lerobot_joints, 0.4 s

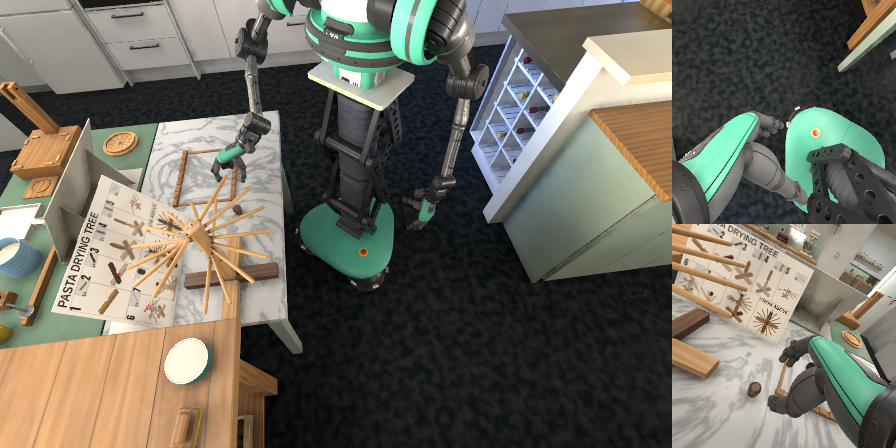R joints 8 41 -48 111 -14 -79 107, 413 -209 918, 26 8 -96, 69 -71 13, 54, tips 15 12 124, 23 81 125, 6 82 125, -10 40 66, -22 39 60. L joints -45 12 9 70 70 -25 6, -1 282 657, -5 -69 -72, -48 -62 62, 96, tips 15 12 123, 21 -106 124, 4 -106 125, -13 -107 122, -28 -104 102. Torso joints 455. Base. Camera 720 513 1718, -40 -35 -85, -62 79 -3
{"right_j1.pos": 7.6, "right_j2.pos": 41.2, "right_j3.pos": -48.5, "right_j4.pos": 110.6, "right_j5.pos": -14.3, "right_j6.pos": -78.6, "right_j7.pos": 107.1, "right_grip.pos": 56, "right_thumb_x.pos": 14.9, "right_thumb_y.pos": 12.5, "right_thumb_z.pos": 124.5, "right_index_x.pos": 23.4, "right_index_y.pos": 81.3, "right_index_z.pos": 125.4, "right_middle_x.pos": 6.2, "right_middle_y.pos": 81.5, "right_middle_z.pos": 125.1, "right_ring_x.pos": -10.1, "right_ring_y.pos": 40.2, "right_ring_z.pos": 66.4, "right_little_x.pos": -21.7, "right_little_y.pos": 39.1, "right_little_z.pos": 59.8, "left_j1.pos": -45.0, "left_j2.pos": 11.8, "left_j3.pos": 8.6, "left_j4.pos": 69.8, "left_j5.pos": 69.6, "left_j6.pos": -25.4, "left_j7.pos": 5.6, "left_grip.pos": 100, "left_thumb_x.pos": 15.1, "left_thumb_y.pos": 12.0, "left_thumb_z.pos": 123.1, "left_index_x.pos": 21.1, "left_index_y.pos": -105.7, "left_index_z.pos": 124.2, "left_middle_x.pos": 4.0, "left_middle_y.pos": -106.2, "left_middle_z.pos": 125.3, "left_ring_x.pos": -12.5, "left_ring_y.pos": -106.9, "left_ring_z.pos": 121.6, "left_little_x.pos": -28.1, "left_little_y.pos": -104.4, "left_little_z.pos": 102.2, "t1.pos": 455.2, "forward.pos": 0.0, "left.pos": 0.0, "turn_left.pos": 0.0}

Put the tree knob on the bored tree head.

{"right_j1.pos": 18.6, "right_j2.pos": 28.5, "right_j3.pos": -49.8, "right_j4.pos": 89.1, "right_j5.pos": -6.0, "right_j6.pos": -80.5, "right_j7.pos": 94.3, "right_grip.pos": 56, "right_thumb_x.pos": 15.2, "right_thumb_y.pos": 12.7, "right_thumb_z.pos": 124.4, "right_index_x.pos": 23.4, "right_index_y.pos": 81.4, "right_index_z.pos": 125.4, "right_middle_x.pos": 6.2, "right_middle_y.pos": 81.6, "right_middle_z.pos": 125.0, "right_ring_x.pos": -10.2, "right_ring_y.pos": 40.1, "right_ring_z.pos": 65.8, "right_little_x.pos": -21.1, "right_little_y.pos": 39.1, "right_little_z.pos": 59.3, "left_j1.pos": -45.0, "left_j2.pos": 11.7, "left_j3.pos": 8.7, "left_j4.pos": 69.9, "left_j5.pos": 69.8, "left_j6.pos": -25.3, "left_j7.pos": 5.4, "left_grip.pos": 100, "left_thumb_x.pos": 15.0, "left_thumb_y.pos": 12.0, "left_thumb_z.pos": 123.1, "left_index_x.pos": 21.1, "left_index_y.pos": -105.6, "left_index_z.pos": 124.2, "left_middle_x.pos": 4.0, "left_middle_y.pos": -106.2, "left_middle_z.pos": 125.3, "left_ring_x.pos": -12.6, "left_ring_y.pos": -106.9, "left_ring_z.pos": 121.5, "left_little_x.pos": -28.1, "left_little_y.pos": -104.4, "left_little_z.pos": 102.2, "t1.pos": 455.2, "forward.pos": 0.0, "left.pos": 0.1, "turn_left.pos": 0.0}
